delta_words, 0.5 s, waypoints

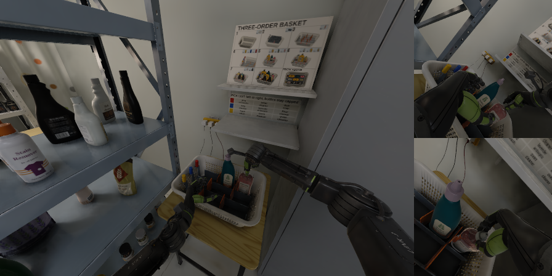R 212 518 546, 0 100 0, 31 0 95, 19, tips 15 28 124, 24 62 126, 6 64 125, -10 43 56, -22 41 51. L 11 482 410, 86 10 50, 49 5 -87, 71, tips 14 -3 124, 21 -89 126, 4 -90 125, -13 -90 122, -27 -88 109. Base. Head -7 30. Camera 1435, 0 50 87, 100 0 0

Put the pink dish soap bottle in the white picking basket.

R down 1 tipaway 0 open 26t500490500i500516499m500513500r500496505l500499503 L right 0t500500500m500500500r500500500l499497499 B500500500
